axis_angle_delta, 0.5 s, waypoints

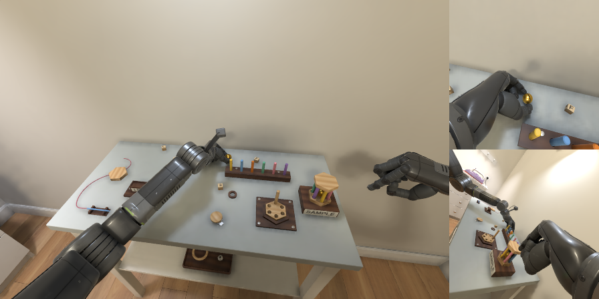R 501 -279 157, 27 56 -79, 32 72 62, 0, tips 21 44 80, 17 46 124, 6 44 74, -9 33 67, -22 38 60. L 715 91 15, 33 -58 -75, -87 -49 0, 14, tips 15 -27 124, 16 -68 125, 6 -43 74, -10 -40 66, -21 -39 60. Base. Head 8 31. Camera 157 11 526, 76 12 -64, 14 -99 -2

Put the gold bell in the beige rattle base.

right position: 0.0 0.0 0.0; thumb: 0.0 0.0 0.0; index: 0.0 0.0 0.0; middle: 0.0 0.0 0.1; ring: -0.1 0.0 0.0; little: 0.0 0.0 0.0
left position: 0.0 0.0 0.0; gripper: 0.0; thumb: 0.0 -0.5 -0.1; index: 0.0 0.6 -0.1; middle: 0.0 0.0 -0.3; ring: 0.0 0.0 -0.3; little: 0.0 0.0 -0.2
base: 0.0 0.0 0.0
